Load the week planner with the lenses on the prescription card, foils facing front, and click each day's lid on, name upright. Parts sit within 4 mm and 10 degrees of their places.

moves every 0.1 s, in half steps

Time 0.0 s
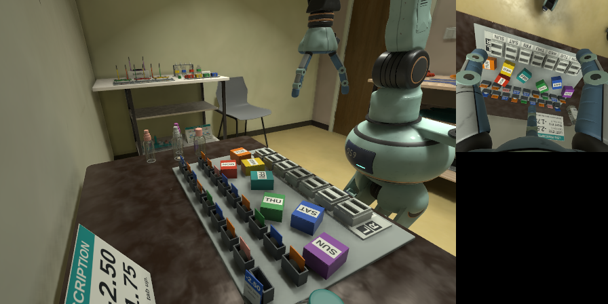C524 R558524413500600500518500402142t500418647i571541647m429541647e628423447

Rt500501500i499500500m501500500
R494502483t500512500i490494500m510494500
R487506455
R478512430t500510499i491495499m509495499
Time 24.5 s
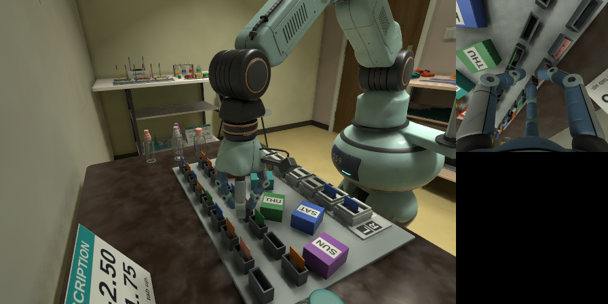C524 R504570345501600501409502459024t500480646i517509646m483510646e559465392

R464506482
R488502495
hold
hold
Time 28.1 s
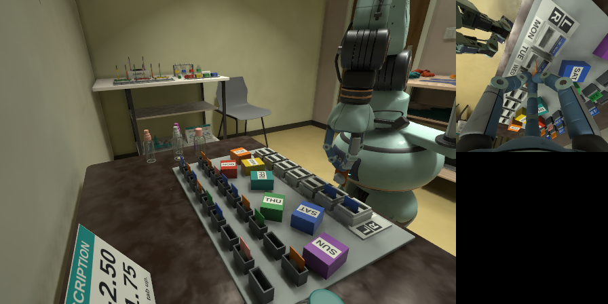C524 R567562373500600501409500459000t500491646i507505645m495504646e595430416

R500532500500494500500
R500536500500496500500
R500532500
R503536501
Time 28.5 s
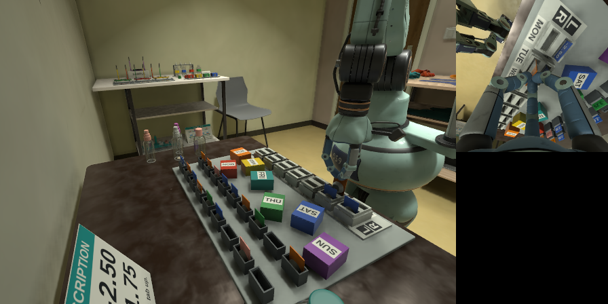C524 R567569373500600501410501456000t500491646i507505645m495504646e591432411

R503540501
R500526500
hold
hold
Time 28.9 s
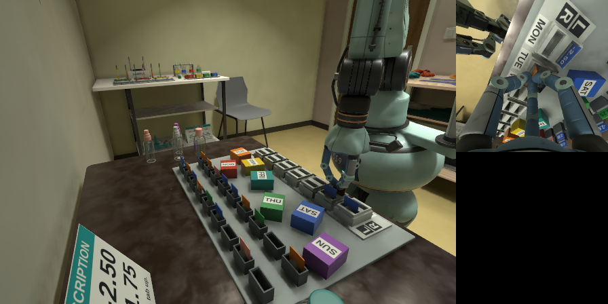C524 R567575373500600501410501456000t500491646i507505645m495504646e588435407

hold
Rt500505497i494496497m505496497
R500502500t500499500i499500500m501500500
R500500500t500498500i502501500m498501500
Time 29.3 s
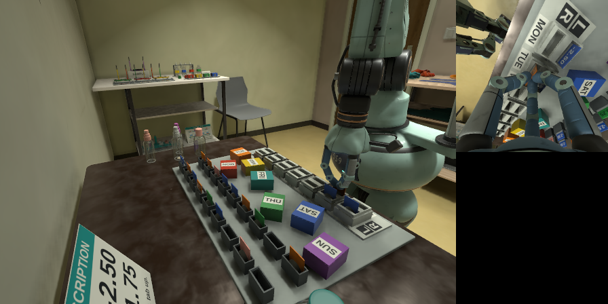C524 R567575373500600500410500456001t500491647i507505646m494504646e588435407

R500494500t500496500i504502500m496502500
R502486499t500491500i509504500m490505500
R498482496
R478478475
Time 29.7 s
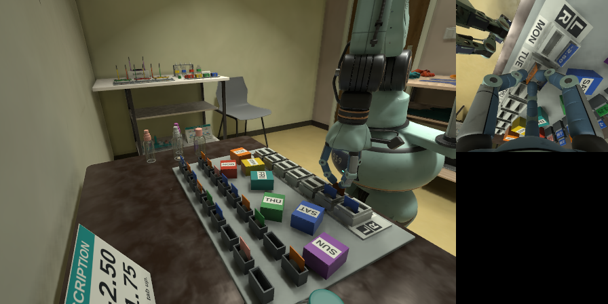C524 R567573373500600500410500456018t500482647i514508646m487508646e589434409

R457478450
R443488430m498501500
R434496417m499500500
R430500414500502500500
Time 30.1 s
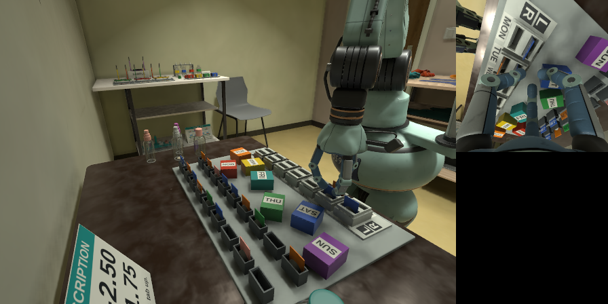C524 R555570359501600501410501456023t500480647i516510646m483510647e585438403

R431500416
R431500416
R431500416
R430502414
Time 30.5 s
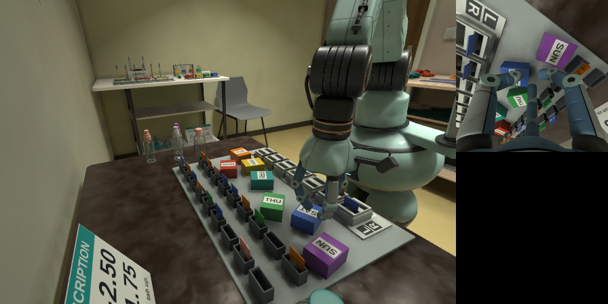C524 R540570340501600501410501457023t500480647i516510646m483510647e577449392

R434502417498502501500
R439504423
R448508437
R470506463
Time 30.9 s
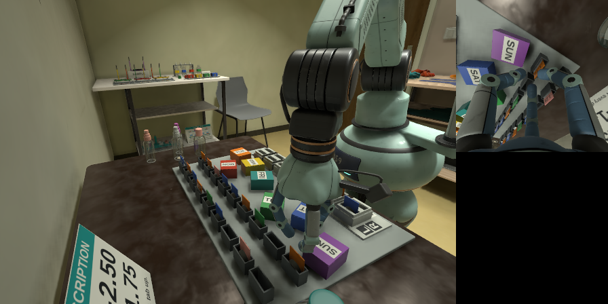C524 R527571323501600501409502458023t500480647i516510646m483510647e571463382

hold
R500498500
hold
R498502501t500506500i497498501m504497500
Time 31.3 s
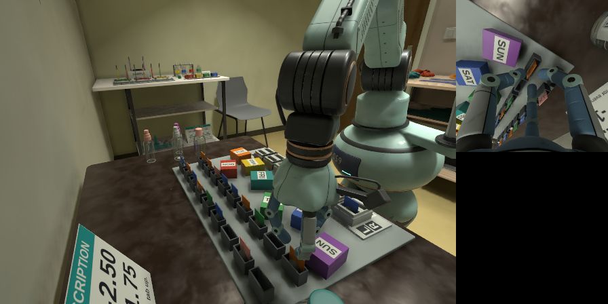C524 R526571322501600501409501458023t500480647i516510646m483510647e570464381

R497514499
R500528500t500506500i496498500m504497500
R500528500t500506500i495497500m505498500
R500520500t500506500i495497500m505498500
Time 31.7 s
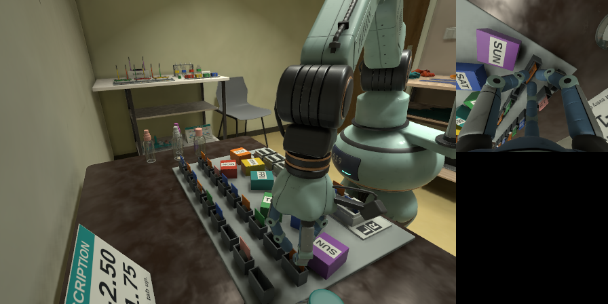C524 R526575322501600501409501458011t500488647i513507647m488507647e569466380

R500510500t500506500i495497500m505498500
Rt500502500i495497500m505497500
Rt500500499i500499499m505496499
Rt500503499i498498499m502498499
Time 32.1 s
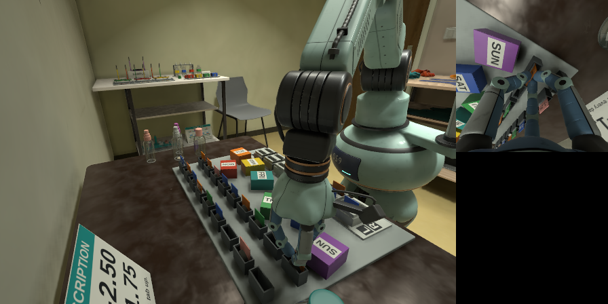C524 R526576322501600500409501458004t500490648i509506648m492505648e569467380

Rt500508496i494496496m505496496
Rt500511495i488493493m509493493
R500494500t500512494i486491492m512492492
R500464500
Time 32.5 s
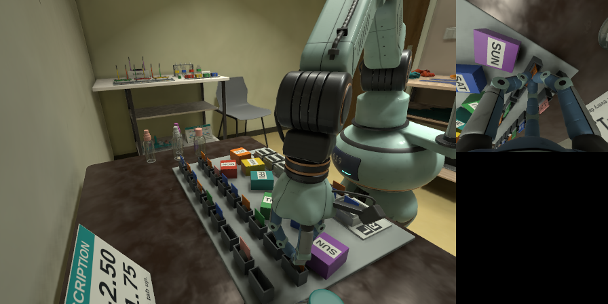C524 R526577322501600501409501458001t500492647i507505646m494505646e569466380

R504434503
R523424520i489492492
R545432536
R565460550
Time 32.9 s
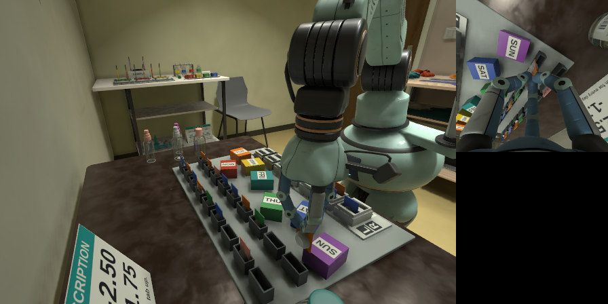C524 R531561326500600500409500458000t500492647i506505646m494505646e575455386

R577486560500502500500
R581498562
R581500562
R582502564502500499500
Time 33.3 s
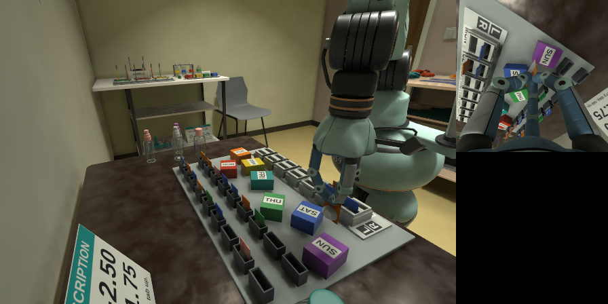C524 R548560339500600500409499459000t500492647i506505646m494505646e584442396

R582500564
R581500562
R580502561
R569510553
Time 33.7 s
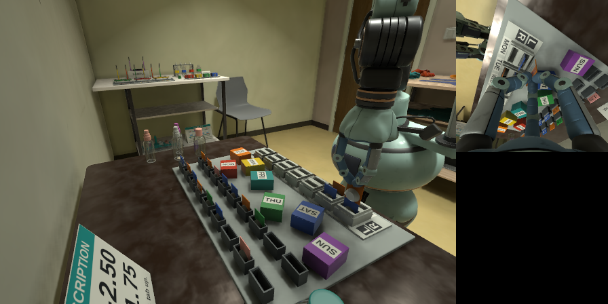C524 R566560354499600500409499459000t500492647i506505646m494505646e593433406

R555516542
R530512523
hold
hold
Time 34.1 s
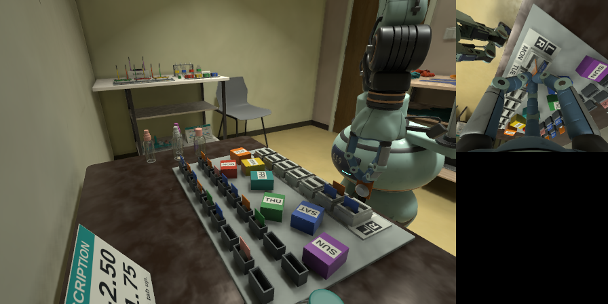C524 R573562360500600500409500459000t500492647i506505646m494505646e595432409

hold
R498518501
R498534501500498500500
R498536501
